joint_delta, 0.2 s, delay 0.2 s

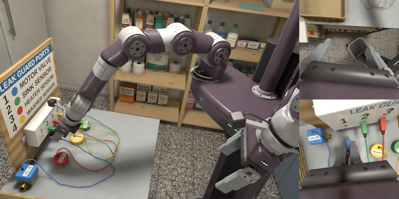R joints 8 73 6 68 -72 15 -84, 640 -322 125, 42 -30 -86, -58 -81 0, 12. L joints 25 5 -6 142 41 40 79, 344 215 411, 27 -34 -90, -70 -72 6, 94. Torso joints 912. Base. Camera 696 426 832, -43 -69 -58, -88 47 10

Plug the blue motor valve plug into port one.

R505531457494564504429488 L500500500500500500500500 B500500500
